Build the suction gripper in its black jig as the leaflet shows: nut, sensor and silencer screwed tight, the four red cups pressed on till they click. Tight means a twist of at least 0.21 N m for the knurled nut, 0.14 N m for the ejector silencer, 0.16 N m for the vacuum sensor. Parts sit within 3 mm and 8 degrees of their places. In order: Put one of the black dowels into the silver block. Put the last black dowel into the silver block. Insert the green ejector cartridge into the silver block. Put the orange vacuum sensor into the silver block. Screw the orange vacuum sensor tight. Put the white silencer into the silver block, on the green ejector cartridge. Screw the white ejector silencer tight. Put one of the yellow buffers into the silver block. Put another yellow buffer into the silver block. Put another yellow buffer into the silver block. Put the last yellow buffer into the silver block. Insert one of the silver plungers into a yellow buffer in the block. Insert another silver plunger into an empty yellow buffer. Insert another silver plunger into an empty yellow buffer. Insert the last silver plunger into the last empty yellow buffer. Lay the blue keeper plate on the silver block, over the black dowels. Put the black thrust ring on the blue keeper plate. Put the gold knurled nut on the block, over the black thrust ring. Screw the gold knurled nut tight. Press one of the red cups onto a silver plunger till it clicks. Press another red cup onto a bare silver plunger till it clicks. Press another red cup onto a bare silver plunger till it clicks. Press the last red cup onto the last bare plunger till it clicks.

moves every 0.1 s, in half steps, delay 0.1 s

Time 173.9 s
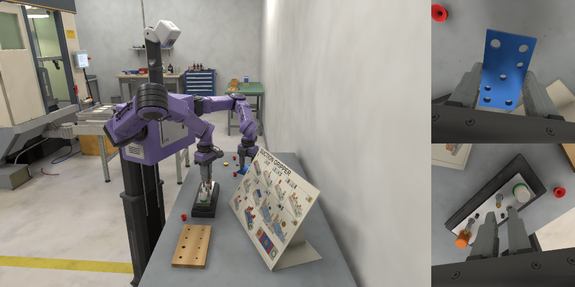C520 R489635513501600500442501419018e451538451 L534646566501600500581499442056e532577648

R482496369 L386476426500458502500
R484496369e392530429 L396476414500458502500
R484496367 L407476405500460502500e553484367
R484496369 L416478397500462500500e541482354
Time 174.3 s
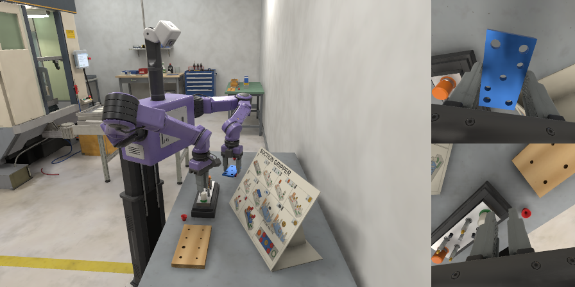C520 R486634490501600501442501419018e431543437 L515642552500600500593500464056e541574630

R483496373 L423478394500462500500e528478350
R483496389 L435482403498466500500e514478366
R486496407 L447486417498472500500e503478388
R492498432 L463490441498480502500e499488425
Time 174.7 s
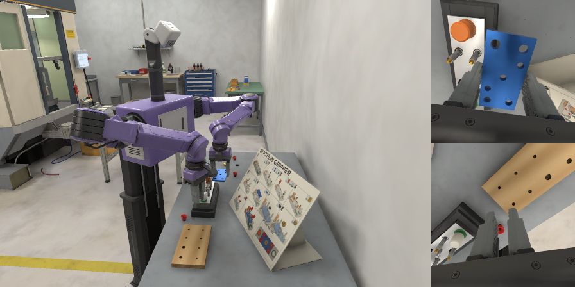C520 R484633470501600501442501419018e414549431 L503639534501600501599499485056e545570606

R495500456498500502500 L476496463498486502500
R499500478 L489498481
hold
hold
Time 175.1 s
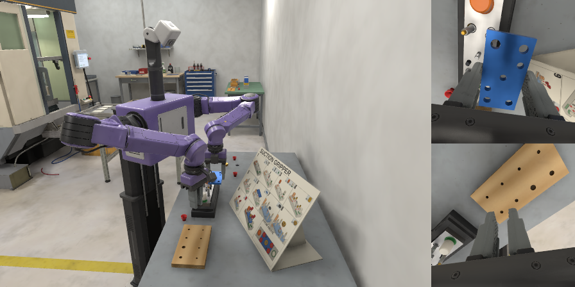C520 R483633464500600500442500419018e411551431 L500639529500600500600500491056e544569599

hold
L482502503
L464504503
L448506506500502500500
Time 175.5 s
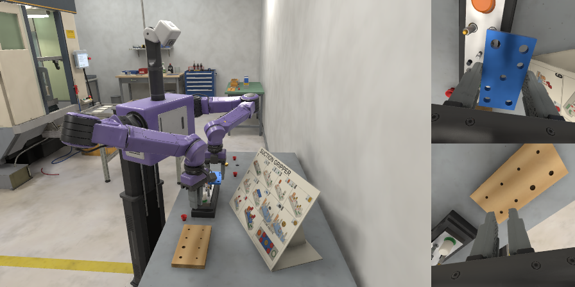C520 R483633464500600500442500419018e411551431 L497639530500600500600500491056e544569598

L446506506e493500465
L454510505e496506472
L470514502e497512480
L484518502
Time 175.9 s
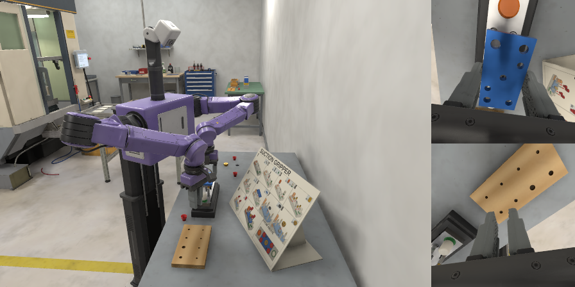C520 R483633464500600500442500419018e411551431 L489641530500600500600500490056e543569593

L494520501
L498520500
L500520500
L500520500
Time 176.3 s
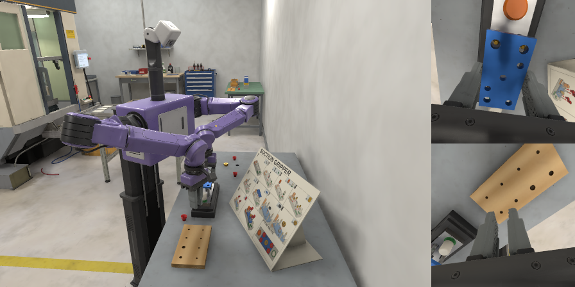C520 R483633464500600500442500419018e411551431 L488645530500600500600500490056e543572592

L500520502
L500514502
hold
hold
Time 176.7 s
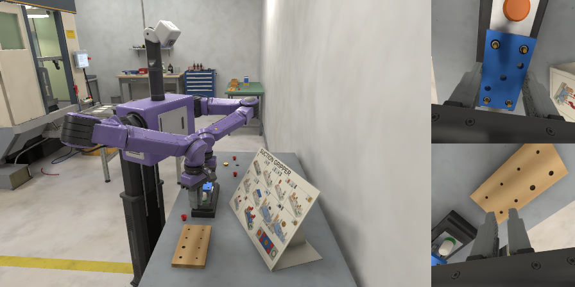C520 R483633464500600500442500419018e411551431 L488647531500600500599500490056e543573592

hold
L500510500
L500520500e497518496
L500528500e497526496
L500528500
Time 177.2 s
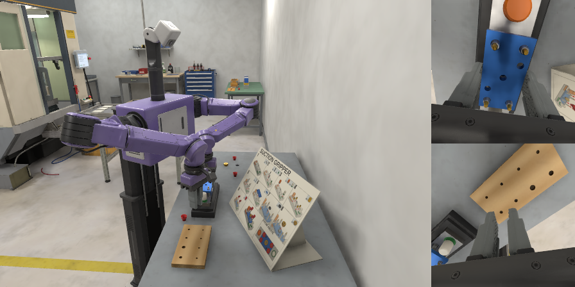C520 R483633464500600500442500419018e411551431 L488650530500600500599500490056e543576591

L500528500
L500526500500500498510
L500518500500500498508
hold
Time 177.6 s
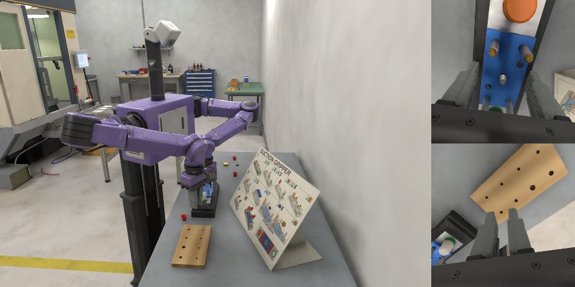C520 R483633464500600500442500419018e411551431 L488655530500600500600500490064e543578591

hold
L500496500
L500480500
L500460500e503478506
